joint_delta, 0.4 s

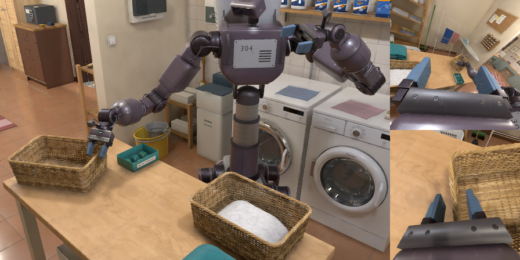R joints -6 36 33 87 -137 54 -21, 450 -713 993, 70 -26 -66, -25 -96 11, 46. L joints 55 45 -20 119 -93 45 22, 524 46 1468, 31 -95 -7, -88 -31 35, 94. Torso joints 368. Camera 1786 -358 1738, -90 4 -44, 5 100 -1

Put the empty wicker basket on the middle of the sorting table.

R506498494481500486492460 L500499499499500500500500
